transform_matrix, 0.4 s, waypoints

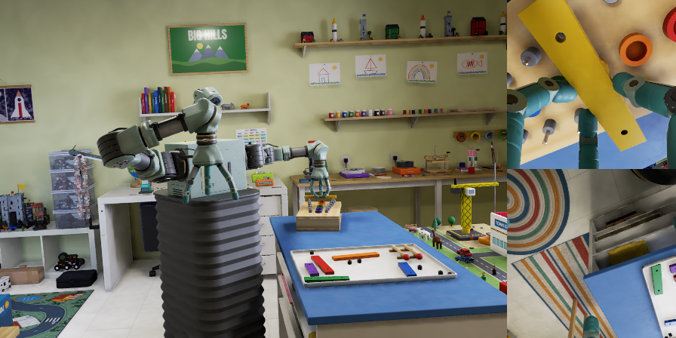R 443 -274 331, 0 0 -100, 0 100 0, 142, tips 0 -82 147, 71 41 147, -71 41 147. L -53 736 134, 0 0 -100, -62 78 0, 32, tips 0 29 147, 16 -14 144, -17 -14 144. Base. Camera 1598 -1043 557, -77 63 -11, 63 77 -5
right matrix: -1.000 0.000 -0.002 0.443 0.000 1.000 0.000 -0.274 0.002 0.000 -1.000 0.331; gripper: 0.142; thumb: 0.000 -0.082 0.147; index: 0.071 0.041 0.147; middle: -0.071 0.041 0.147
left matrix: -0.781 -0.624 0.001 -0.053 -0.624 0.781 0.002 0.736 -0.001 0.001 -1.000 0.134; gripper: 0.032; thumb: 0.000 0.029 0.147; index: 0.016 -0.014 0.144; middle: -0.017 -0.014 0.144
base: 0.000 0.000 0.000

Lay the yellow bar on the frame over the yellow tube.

right matrix: -1.000 0.000 -0.003 0.443 0.000 1.000 0.001 -0.274 0.003 0.001 -1.000 0.331
left matrix: -0.776 -0.631 -0.023 -0.051 -0.631 0.775 0.031 0.735 -0.002 0.038 -0.999 0.131; gripper: 0.016; thumb: 0.000 0.021 0.144; index: 0.014 -0.009 0.142; middle: -0.016 -0.010 0.143
